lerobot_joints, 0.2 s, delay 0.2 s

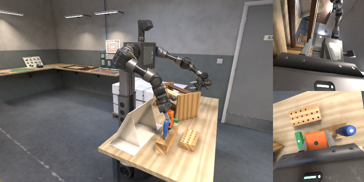R joints 90 69 -121 103 -37 -21 119, 521 -488 169, 44 -1 -90, -3 -100 0, 42. L joints 72 18 -118 37 -26 106 -61, 532 141 249, -59 -81 0, 1 0 100, 44. Torso joints 878. Base. Camera 745 -1358 636, -46 84 -30, 88 48 1
{"right_j1.pos": 89.7, "right_j2.pos": 68.8, "right_j3.pos": -120.6, "right_j4.pos": 103.5, "right_j5.pos": -37.2, "right_j6.pos": -20.8, "right_j7.pos": 119.2, "right_grip.pos": 38, "left_j1.pos": 72.0, "left_j2.pos": 17.5, "left_j3.pos": -118.1, "left_j4.pos": 37.0, "left_j5.pos": -25.7, "left_j6.pos": 106.5, "left_j7.pos": -61.3, "left_grip.pos": 40, "t1.pos": 878.3, "forward.pos": 0.0, "left.pos": 0.0, "turn_left.pos": 0.0}

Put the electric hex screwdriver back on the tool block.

{"right_j1.pos": 89.5, "right_j2.pos": 68.7, "right_j3.pos": -120.6, "right_j4.pos": 103.3, "right_j5.pos": -37.0, "right_j6.pos": -20.7, "right_j7.pos": 119.1, "right_grip.pos": 58, "left_j1.pos": 72.0, "left_j2.pos": 17.6, "left_j3.pos": -118.1, "left_j4.pos": 37.1, "left_j5.pos": -25.8, "left_j6.pos": 106.4, "left_j7.pos": -61.3, "left_grip.pos": 40, "t1.pos": 878.2, "forward.pos": 0.0, "left.pos": 0.0, "turn_left.pos": 0.0}
